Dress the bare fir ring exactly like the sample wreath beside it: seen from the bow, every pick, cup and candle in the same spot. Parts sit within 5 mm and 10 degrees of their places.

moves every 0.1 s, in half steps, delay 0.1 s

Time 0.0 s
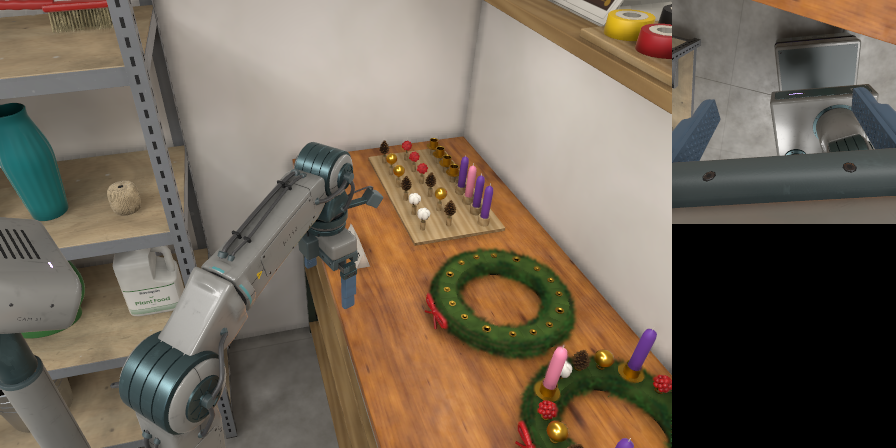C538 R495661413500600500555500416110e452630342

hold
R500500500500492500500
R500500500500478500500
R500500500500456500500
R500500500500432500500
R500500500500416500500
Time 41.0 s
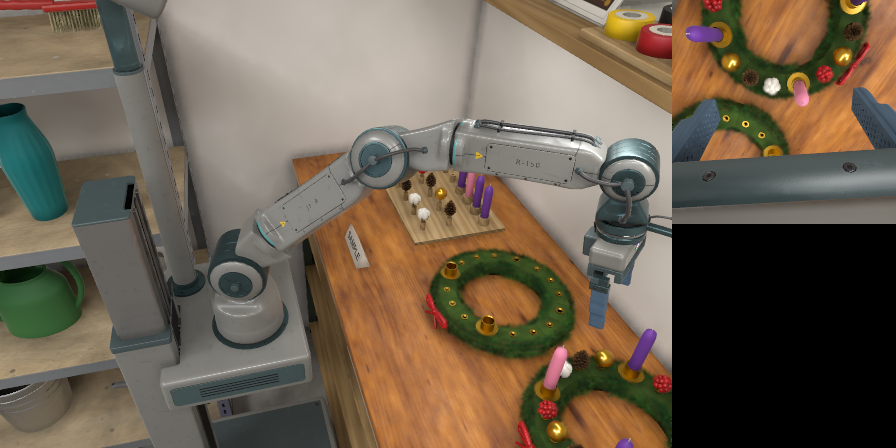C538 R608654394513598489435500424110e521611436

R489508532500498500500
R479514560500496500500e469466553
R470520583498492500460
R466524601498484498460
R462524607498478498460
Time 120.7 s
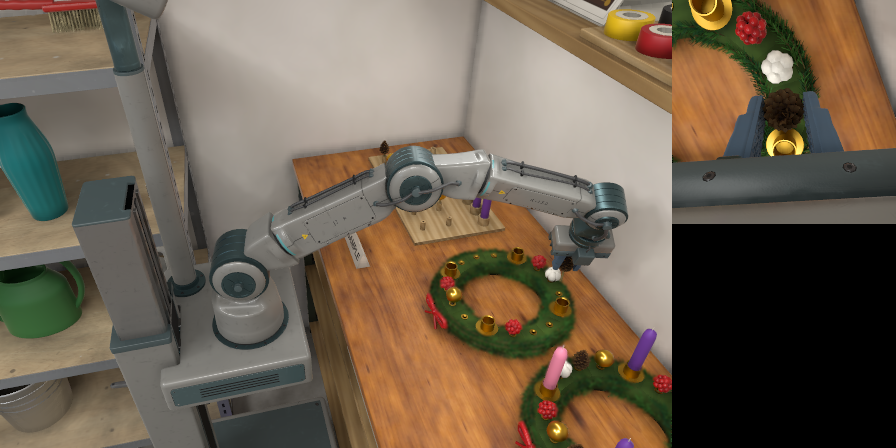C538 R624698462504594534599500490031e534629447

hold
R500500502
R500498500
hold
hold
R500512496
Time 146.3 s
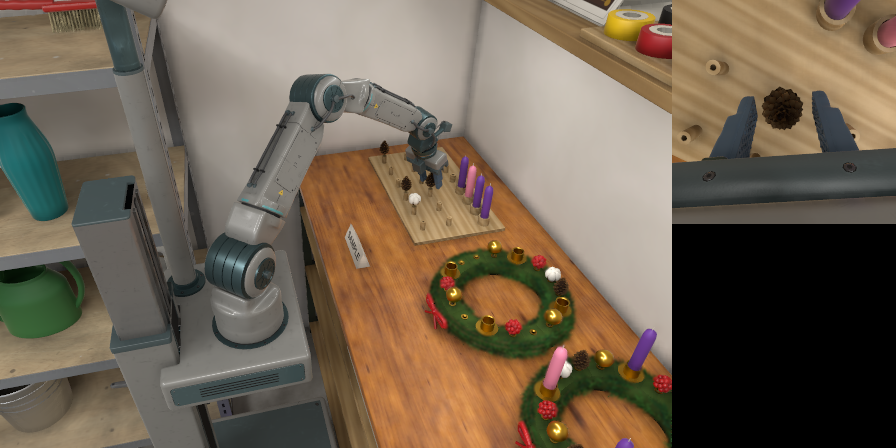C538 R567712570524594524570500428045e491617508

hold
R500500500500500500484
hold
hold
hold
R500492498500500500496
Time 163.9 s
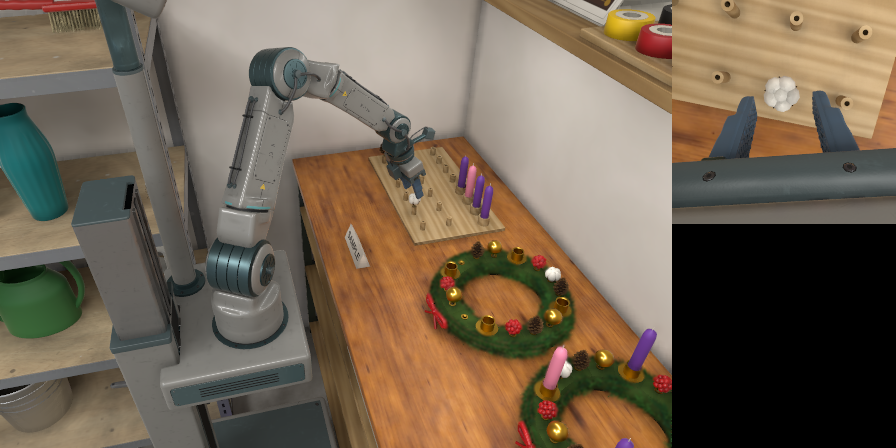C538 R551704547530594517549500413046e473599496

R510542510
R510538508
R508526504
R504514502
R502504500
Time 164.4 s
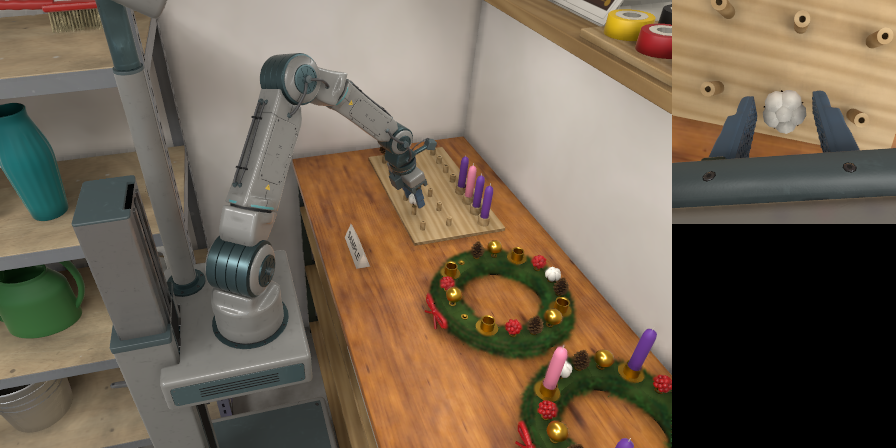C538 R553713549530594517549500413046e478604501

hold
R500500500500500500483
R500500500
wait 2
R500498500
R500486500
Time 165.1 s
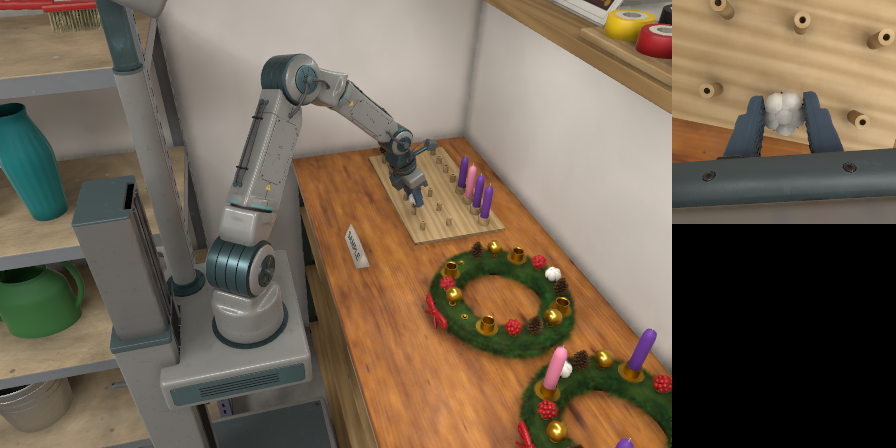C538 R553713549530594517549500413031e478604501

R500472500
R500456498
R502448494
R509450474
R517458450
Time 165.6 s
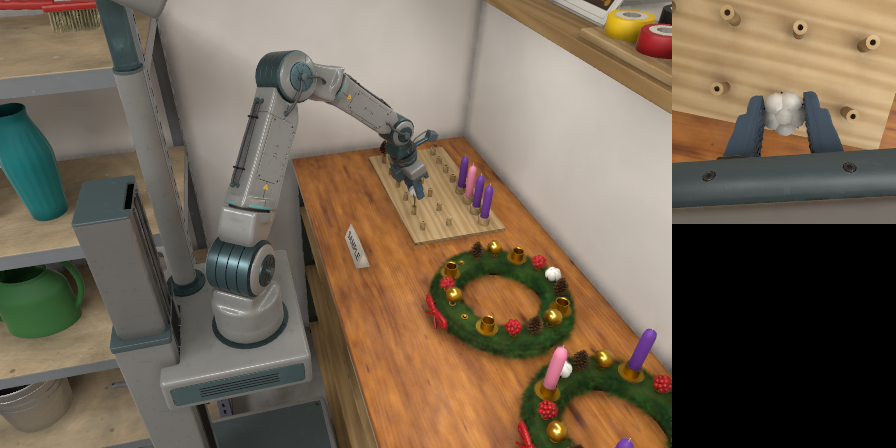C538 R553705549530594517549500413031e476601498

R526472423
R532484409
R536494401e517482454
R536498399
R536502399
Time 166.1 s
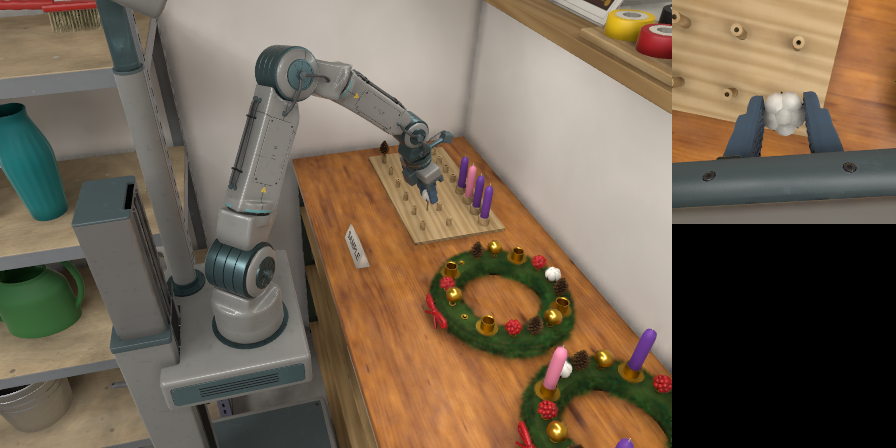C538 R560699529530594517549500413031e478594486

R536504399
R536504399
R534504401
R532504405
R530504413
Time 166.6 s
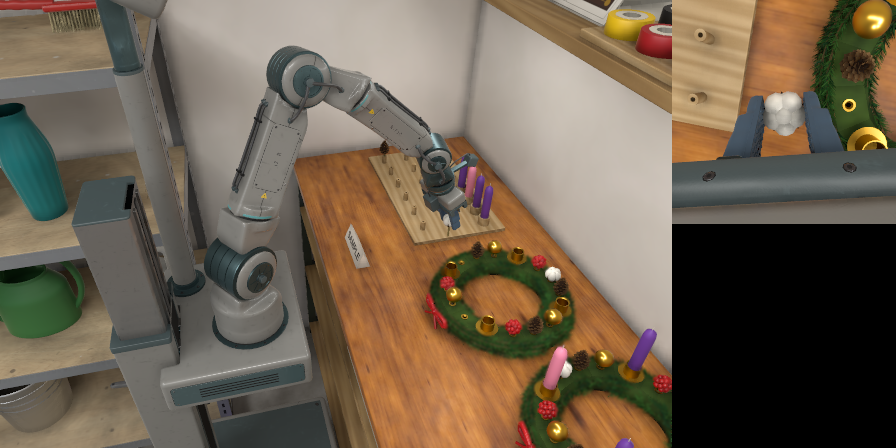C538 R570699503530594517549500413031e485592473

R523504437
R513502462
R506500484
R502500494
hold
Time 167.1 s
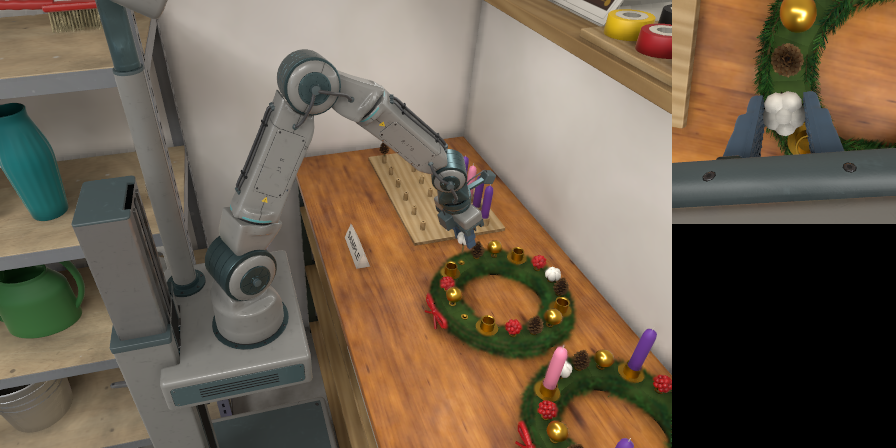C538 R575700489530594517549500413031e489591467

hold
R500510498
R502522498
R502530498
R500534500
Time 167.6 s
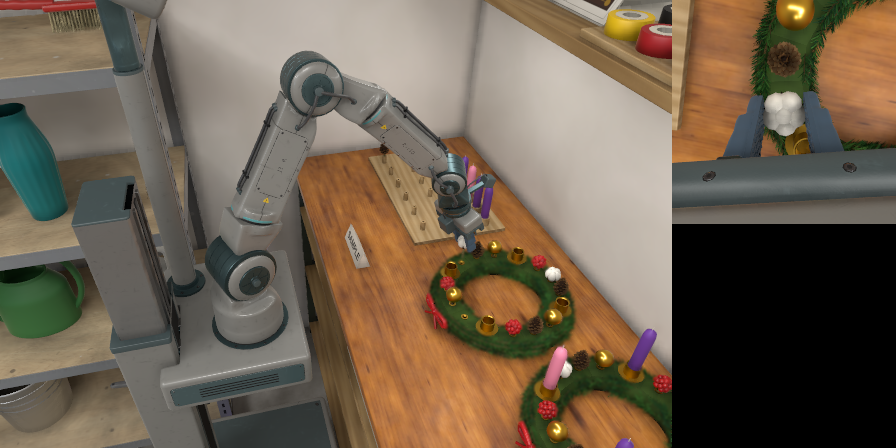C538 R575703489530594517549500413031e490592467

R500538500
R500542500
R500538500e522514512
R498528498e516512510
R498516500e510506504
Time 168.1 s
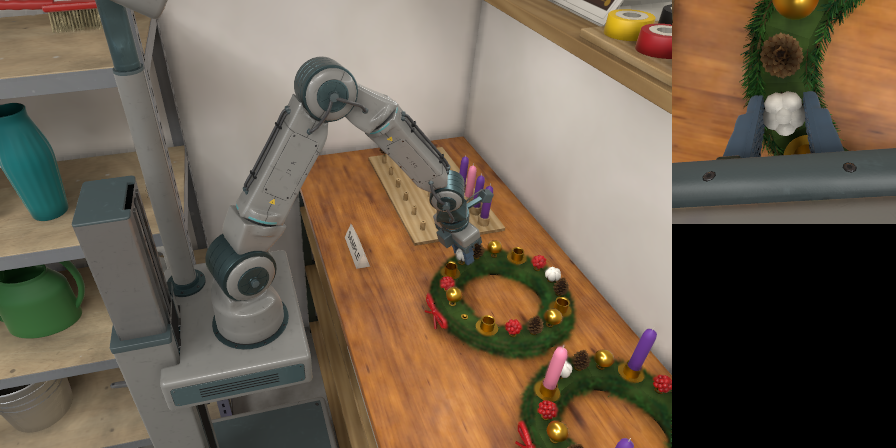C538 R575713489530594517549500413031e496595469

Re504504500
hold
hold
R500502500500500502510
hold
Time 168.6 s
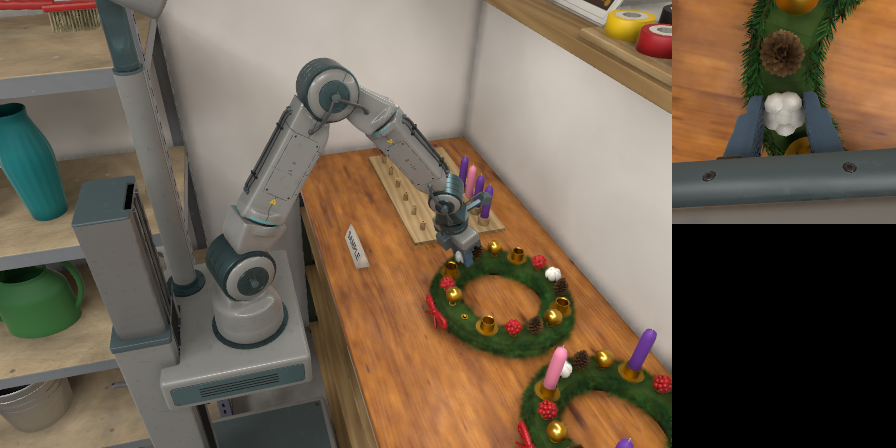C538 R575714489530594517549500413031e497596469

hold
hold
R500496500
R496486498
R490472498
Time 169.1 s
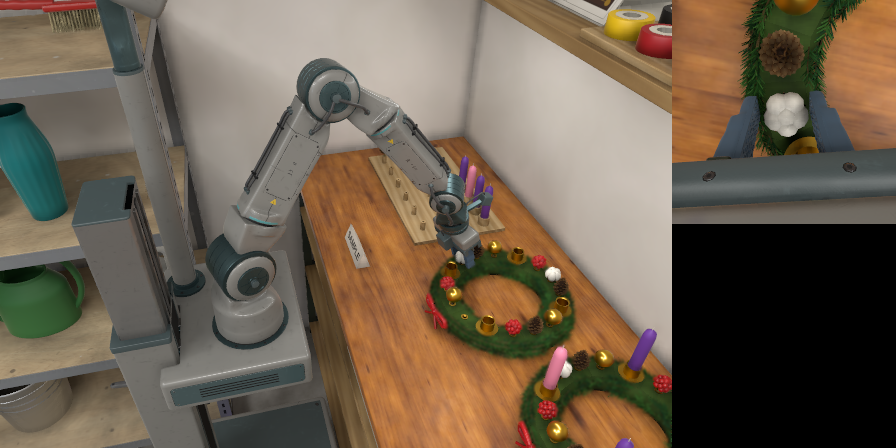C538 R575714489530594517549500413041e497596469

R480452506
R474438521
R467440549500496500500
R464452573500492500505
R464468593498488500500
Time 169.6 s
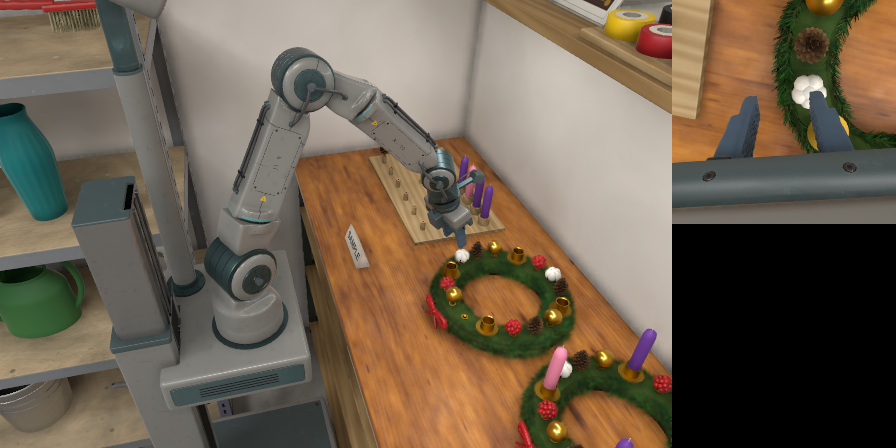C538 R569701495529594518550501414041e486591469

R464478603498484500500
R466488607500482500500
R466494609502482500500
R468500609500484500500
R470500611500482500500
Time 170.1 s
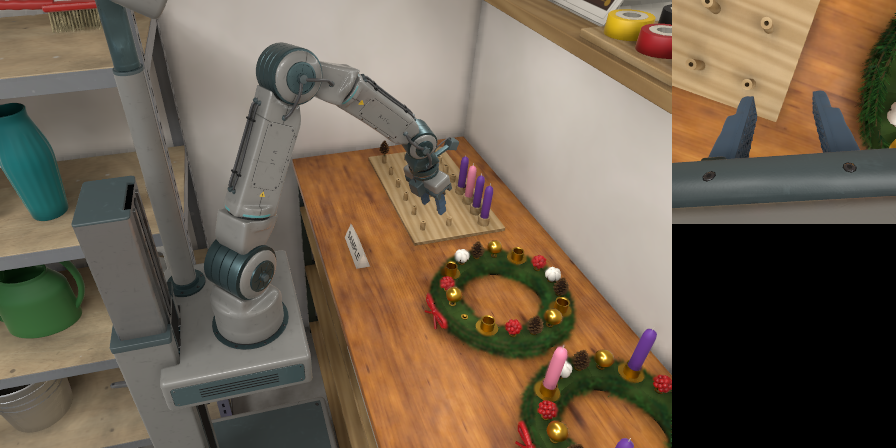C538 R559696522527594521562500422046e480591476

R472504611500482500500
R472506609502482500500
R472508611502484500500e497526554
R472506611500484500500
R472508611500482500500
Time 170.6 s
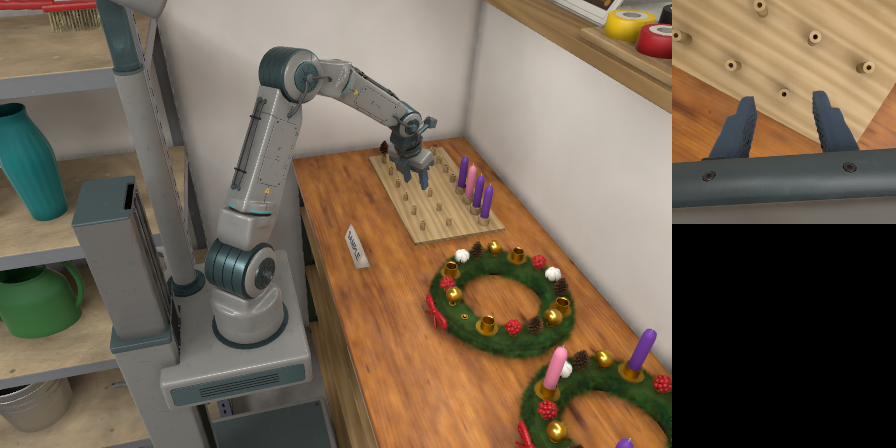C538 R552698551523594525573500432046e479596488

R474508609500482500500
R474508609502484500500
R472506611502484500500
R472508611502482500500
R472508609500482500500
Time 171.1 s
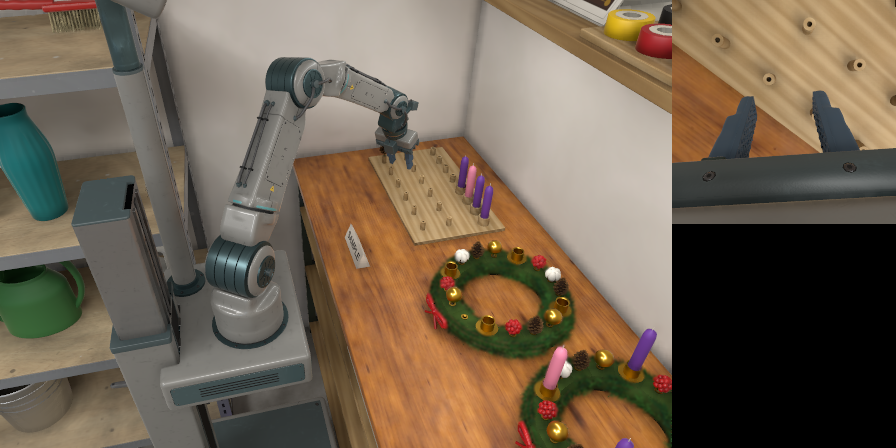C538 R544700580519594528583500444046e480606502

R472508609500484500500
R472506609502486500500
R474508605502488500500
R476506595502492500500
R484506570
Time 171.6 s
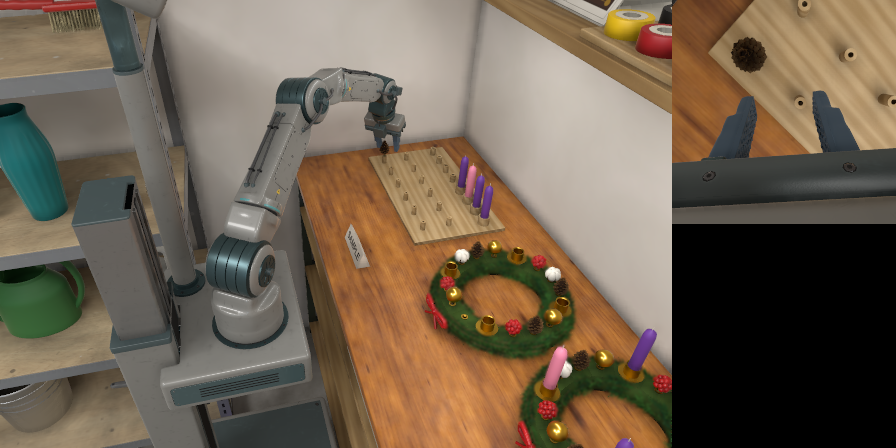C538 R537702607515594530589500455046e482622517

R491502544
R496500520
hold
hold
hold
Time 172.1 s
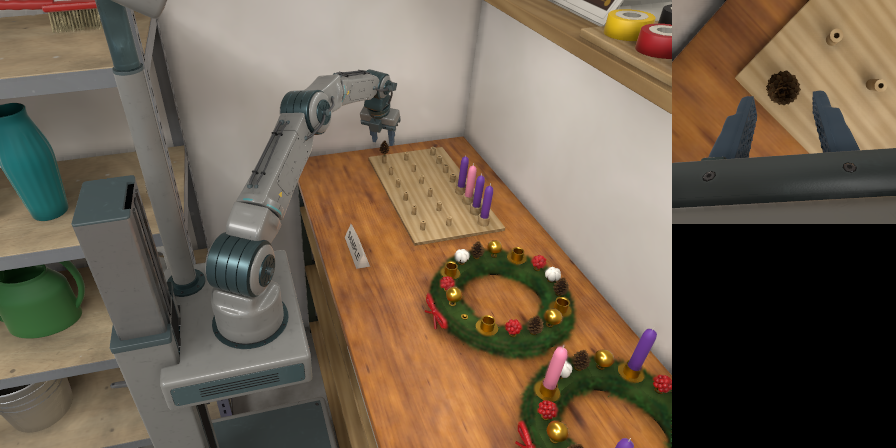C538 R535702616515594531590500456046e483632523

hold
R502510504
R504522508
R506536512
R506542514
R506538512
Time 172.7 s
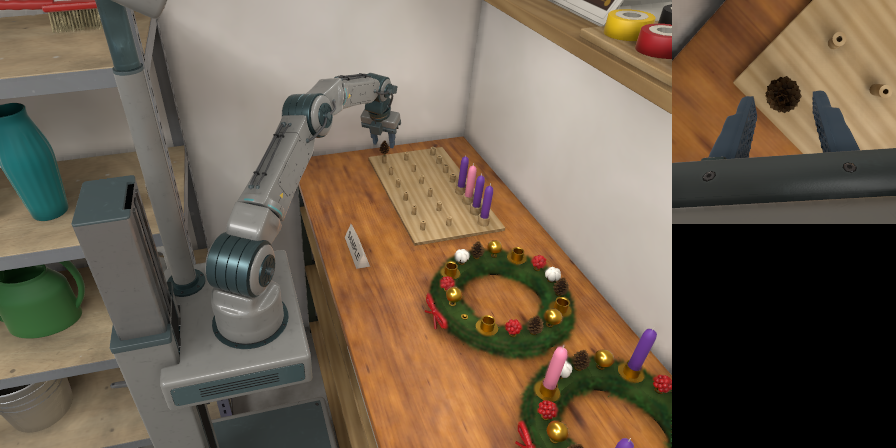C538 R536706617515594531590500456046e484636524

R504528510
R502514504
hold
hold
R500498500500498500483
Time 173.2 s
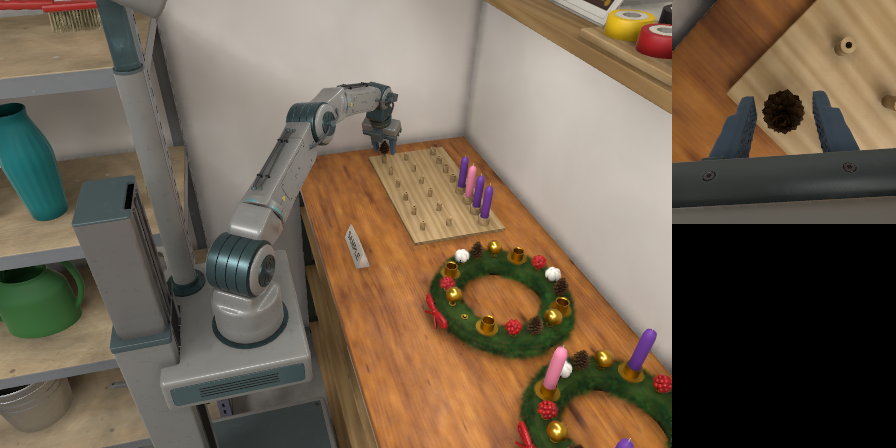C538 R537713619515594531590500456046e485641526

hold
hold
hold
R500498500
R500484500
R500468500e492494500
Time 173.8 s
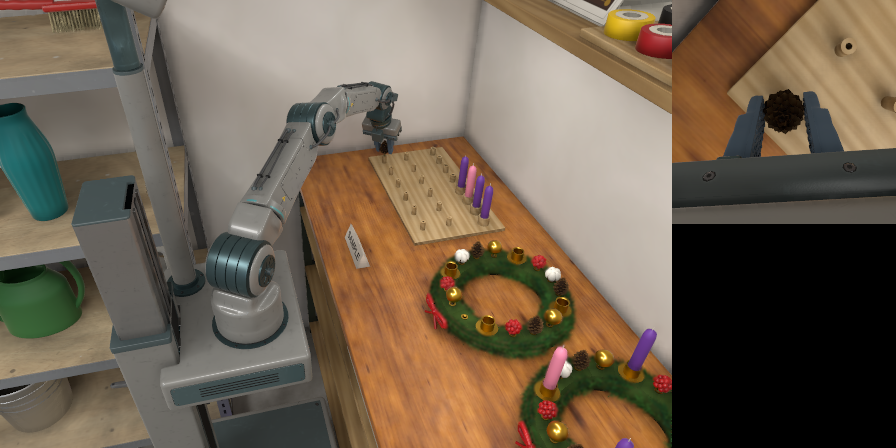C538 R537712619515594531590500457031e486641526

R500448498
R502438490
R507440462
R512452432
R516468406500498500500
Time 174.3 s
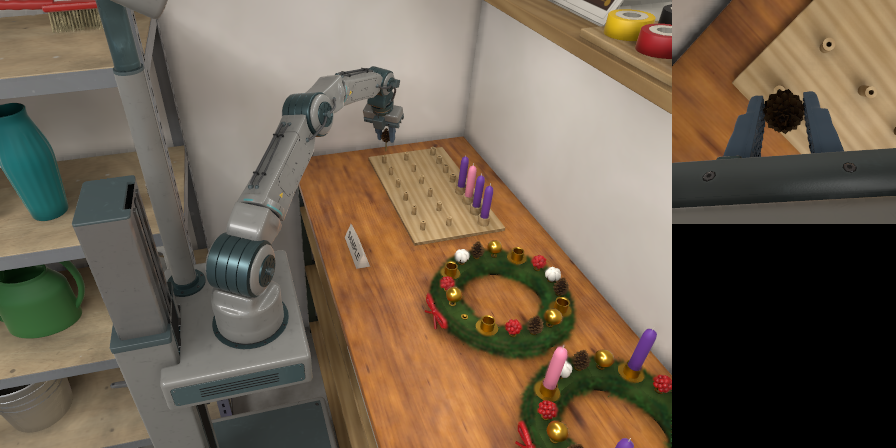C538 R538699615515594531590500457031e484634523

R520482392498494500500
R519492384498492500500
R517494384500492500500
R519496384500492500500
R519496386498490500500
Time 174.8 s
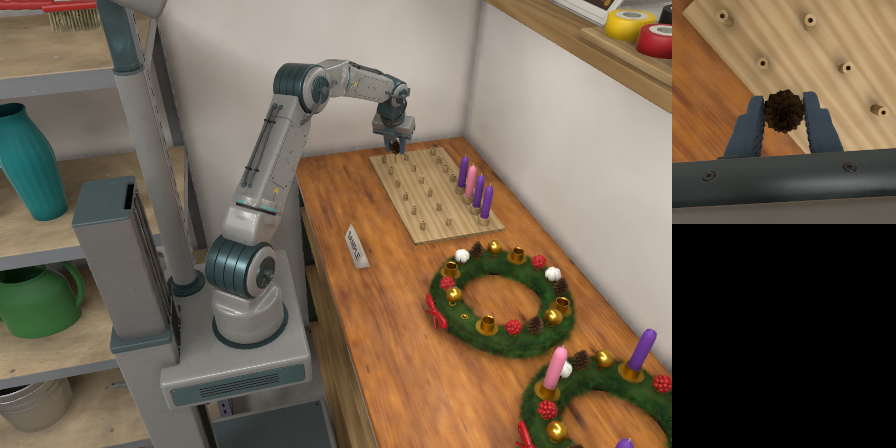C538 R543695586513594532592500462031e483610506

R519496386498490500500
R519494386500490502500e505456434
R519494386500492502500e503462434
R519496386498492500500e503466434
R519496386498490500500e503470434
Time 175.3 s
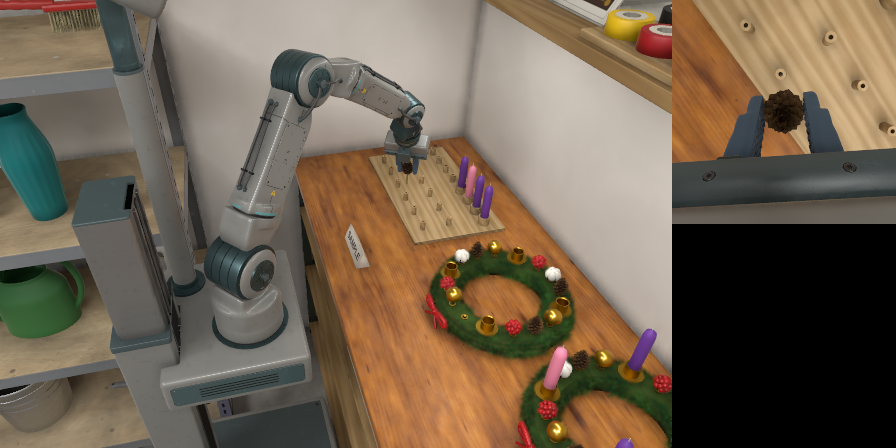C538 R548694556510594533595500470031e485598487

R519494386500490500500
R519494386500492500500
R519494386498492500500
R519494386498490502500
R519496388500490502500
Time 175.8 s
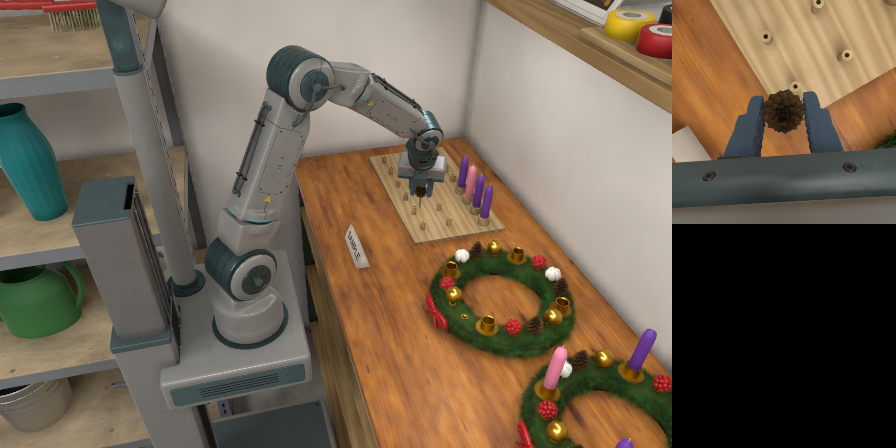C538 R553693527508594533598499478031e485591470

R519496388500490500500
R519494386500490500500
R519494386500490500500
R519496386500492500500
R519496386498492500500
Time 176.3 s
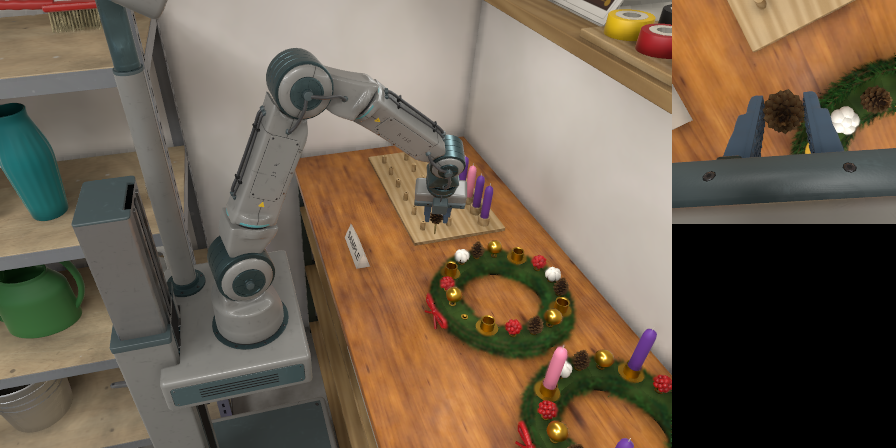C538 R559691497505594535599500487031e485588458

R519496386498490500500e509500476
R519496386500490500500
R519496388500492500500
R519498386500492500500
R519504388498494500500
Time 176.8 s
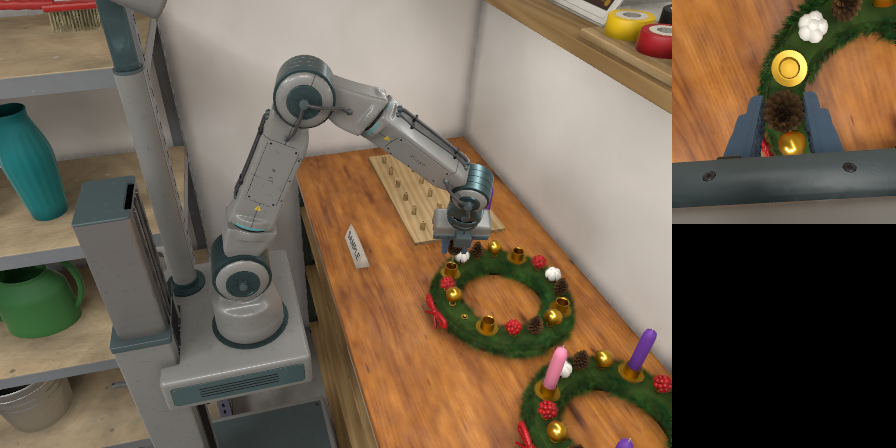C538 R564690467502594535600500495031e488588450

R518522400498496500500
R514538416500496500500
R511542446
R505536474
R500522496
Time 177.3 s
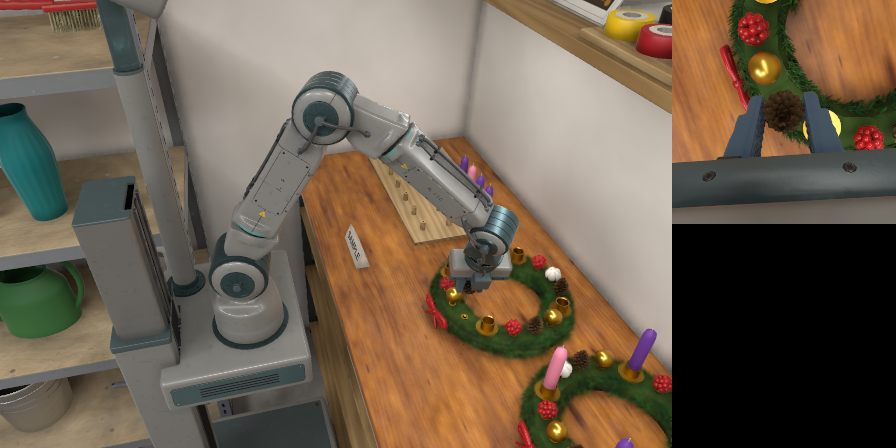C538 R568698446501594535600500499031e497592443

hold
R500500500
hold
R500502500
R498510498
R498522494
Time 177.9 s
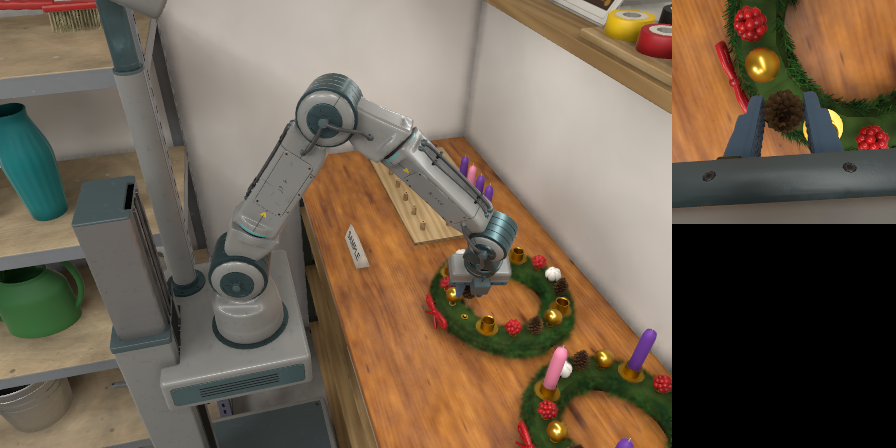C538 R568700446501594534600500498031e498593442

R500530496
R500534498
R500536500
R500540500
R500538500
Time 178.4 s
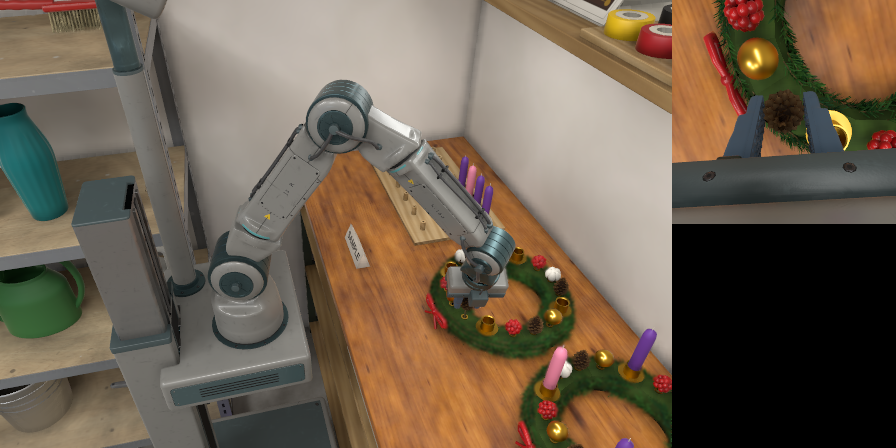C538 R568708445501594535600500498031e502595442

R500530500
R500516500
R500506500
hold
hold
R498502500500500502510
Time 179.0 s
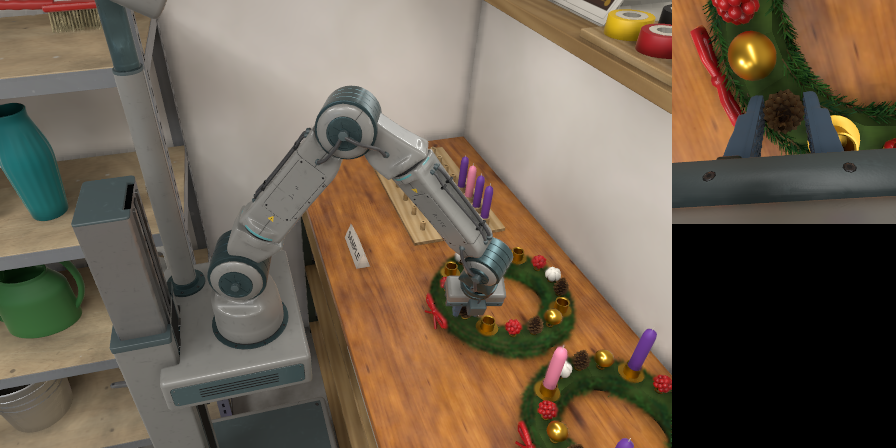C538 R568713445501594535600499498031e506598441

hold
hold
hold
R502492498e496498508
R502480494e490492508
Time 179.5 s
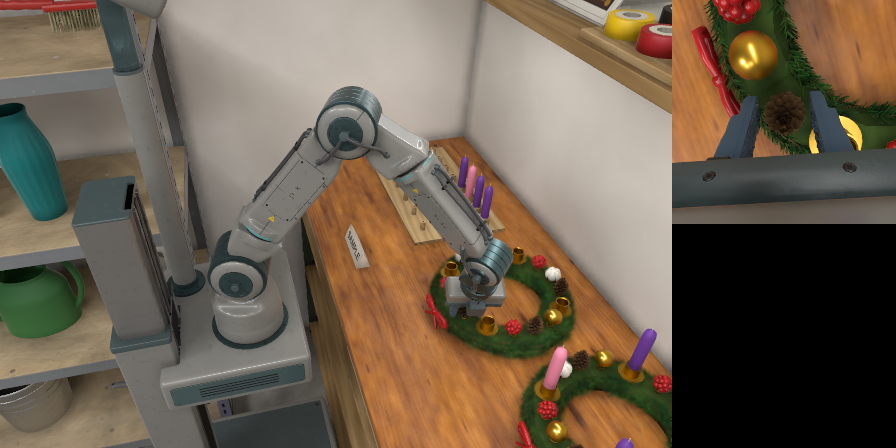C538 R568714445500594535600500498041e506598441

R504462496
R506448506
R517444530498502500500
R525450561498506500500
R534458587498508500495
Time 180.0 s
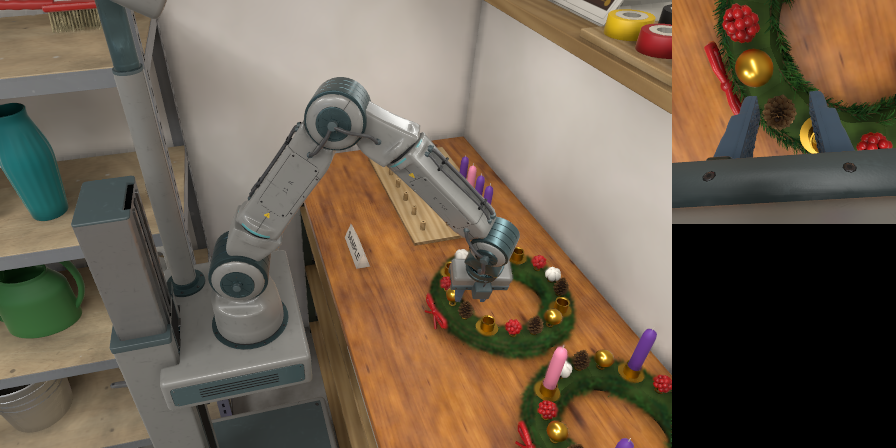C538 R570702448501594534600500497041e502595443

R536470599496508500500
R536478603496508500500
R536484605498510500500
R536488603498510500500
R536490603498510500500
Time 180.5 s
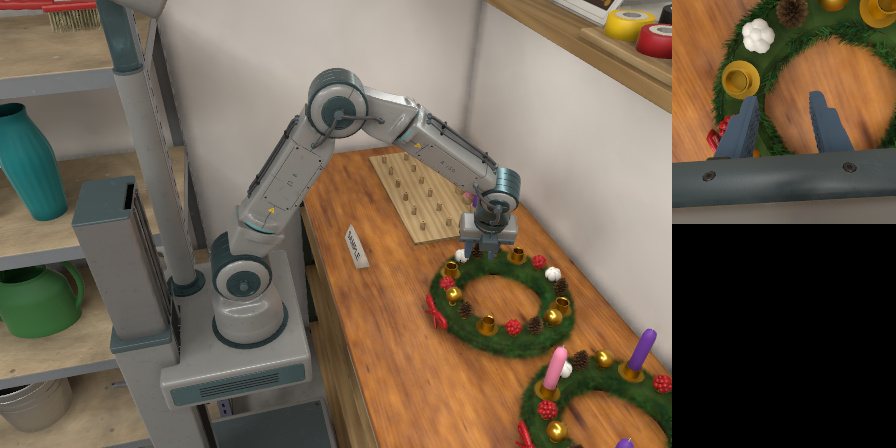C538 R579696474503595531599500489041e501595454

R536490605496510500500e515520556
R534490605496510500500e515524558
R534490605498510500500e517528556
R536490603498510500500
R536490603498510500500
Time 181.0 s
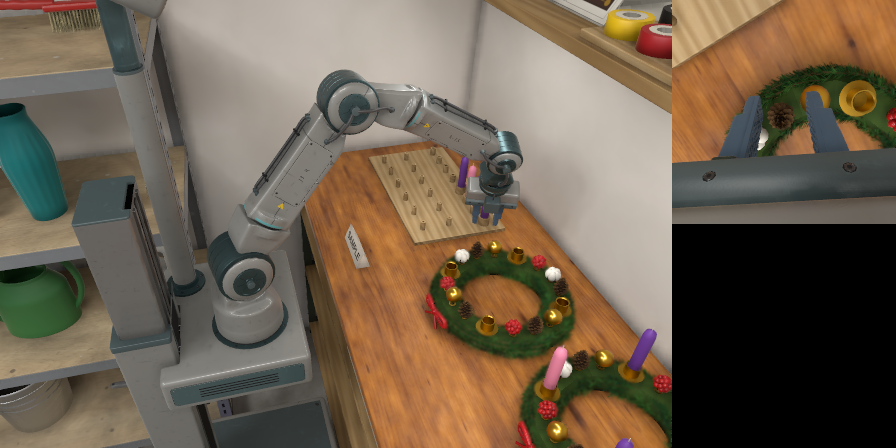C538 R588693502505596528598501480036e506601467

R536492605498510500500
R534492601498508500500
R534492597498506498500
R528494579
R519496556500502500500
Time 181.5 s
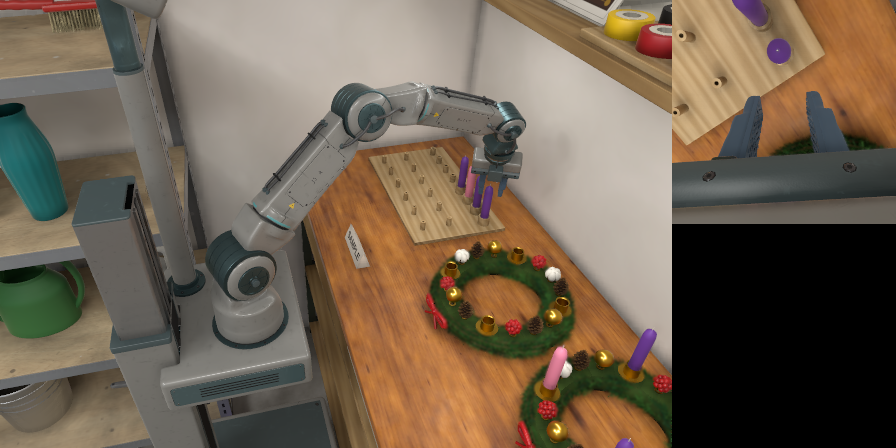C538 R597691528507597525596500473036e512613481

R511496530
hold
hold
hold
hold
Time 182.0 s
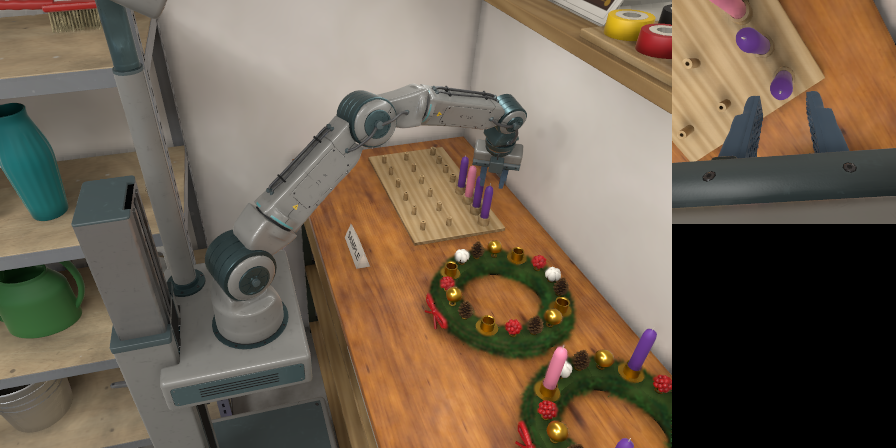C538 R599690534507597525596500473036e515618485

hold
R500514502
R498532506
R500552512
R500560514
R502554512
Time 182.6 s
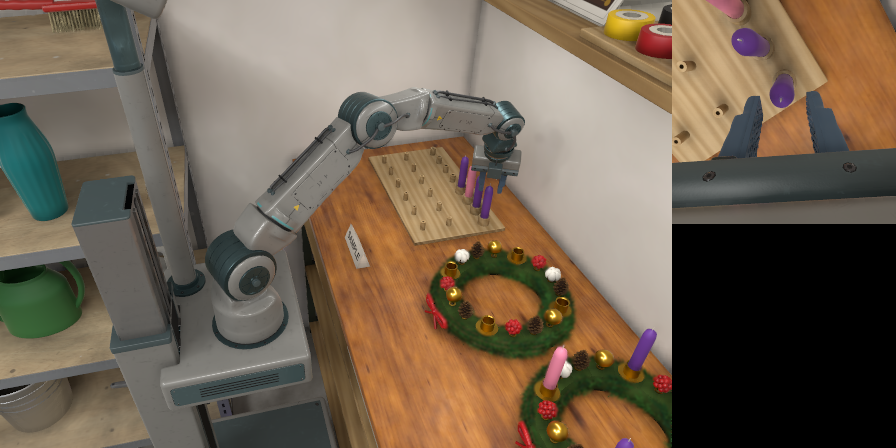C538 R599696535507597525596500473036e516620486

R502540510
R502520506
hold
hold
R500498498500500500483
